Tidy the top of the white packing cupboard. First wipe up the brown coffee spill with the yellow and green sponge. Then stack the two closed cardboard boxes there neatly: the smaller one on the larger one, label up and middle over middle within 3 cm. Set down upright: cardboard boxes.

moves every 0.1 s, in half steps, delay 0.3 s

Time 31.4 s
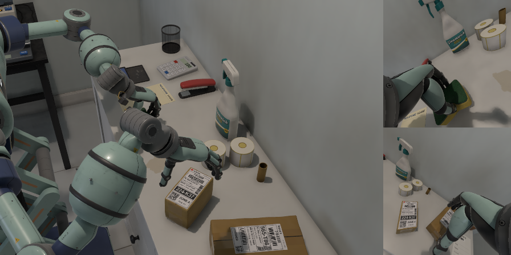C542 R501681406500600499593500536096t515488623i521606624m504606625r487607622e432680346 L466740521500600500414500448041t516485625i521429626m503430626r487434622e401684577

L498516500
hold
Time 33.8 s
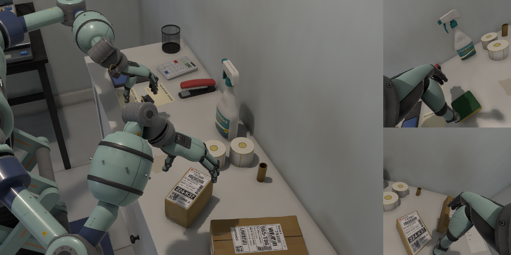C542 R502695423503600507599498488096t515488623i521606624m504606625r487607622e442690357 L462715524500600500414500448084t515503624i521404625m504404626r488403621e398673582

R499536538506538499500e535506555 L490460503
R499536534506536499500e531506553
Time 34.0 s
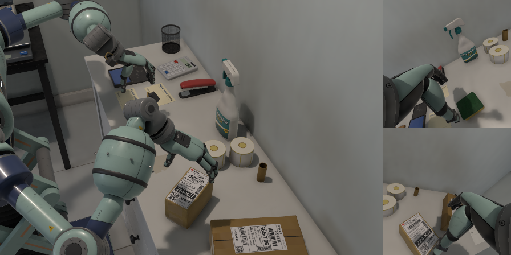C542 R503699428503600509597499475096t515488623i521606624m504606625r487607622e445689360 L460706525500600500414500448084t515503624i521404625m504404626r488403621e397667583

R498542526504528499500e523502540 L496496499
R497552522502514500500e515494522
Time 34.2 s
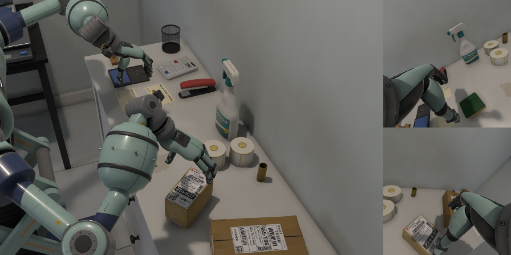C542 R503703433505599510592499462096t515488623i521606624m504606625r487607622e448689364 L459700525500600500414500448084t515503624i521404625m504404626r488403621e397664584

R498558514e507500511
R497554506e501512508
